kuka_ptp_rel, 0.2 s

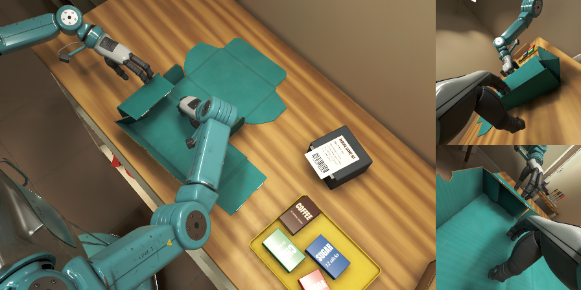R joints 59 5 -51 52 70 -63 -55, 560 -1 796, 2 1 -100, 17 99 1, 79, tips 17 -4 124, 21 91 125, 3 89 124. L joints 43 44 -42 77 113 -54 -74, 530 198 848, 14 -40 -91, -31 85 -43, 69, tips 15 -5 124, 21 -87 125, 4 -91 125. Torso joints 295. Base. Camera 217 -461 1858, 29 31 -90, 71 -71 -2

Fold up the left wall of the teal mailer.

R: PTP_REL {A1 0.04, A2 -0.09, A3 -0.14, A4 0.18, A5 -0.21, A6 0.00, A7 0.36}
R: GRIP(74.4)
R: SET_thumb({thumb_x -1.0, thumb_y 3.3, thumb_z -0.1})
R: SET_index({index_x -0.6, index_y -1.2, index_z -0.2})
L: PTP_REL {A1 0.12, A2 -1.17, A3 -0.65, A4 0.68, A5 -1.47, A6 1.29, A7 1.54}
L: GRIP(72.2)
L: SET_index({index_x 0.6, index_y -3.0, index_z 0.1})
SET_base({forward -0.1, left -0.2, turn_left -0.05})
